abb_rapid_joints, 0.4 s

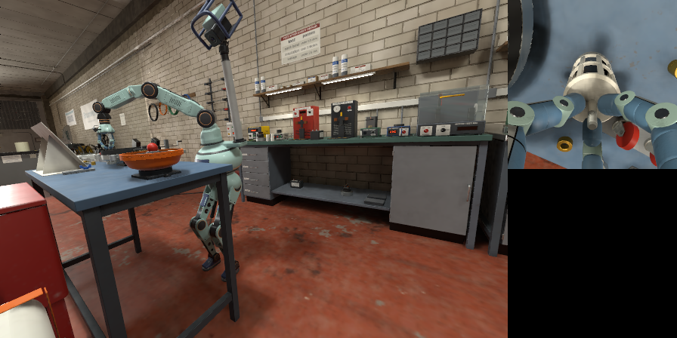R joints 50 48 57 7 70 33, 412 -497 973, 1 0 -100, 9 -100 0, 14, tips 0 -16 145, 12 7 145, -13 7 145. Torso joints 272. Base. Camera 892 1106 1008, -77 -61 -18, -61 79 -7
MoveAbsJ [49.9,48.4,56.8,6.8,69.5,33.1], vmax, fine, tool0;
g_MoveTo 13.6;
Set_thumb [0.0,-15.9,145.4];
Set_index [12.1,7.1,144.9];
Set_middle [-12.6,7.2,144.9];
Set_torso [272.4];
Set_base [0.0,0.0,0.0];

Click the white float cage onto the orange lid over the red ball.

MoveAbsJ [49.9,48.5,57.0,6.8,69.0,33.0], vmax, fine, tool0;
g_MoveTo 7.1;
Set_thumb [0.0,-11.5,146.7];
Set_index [8.8,4.7,146.9];
Set_middle [-9.2,5.0,146.8];
Set_base [0.0,0.2,0.0];
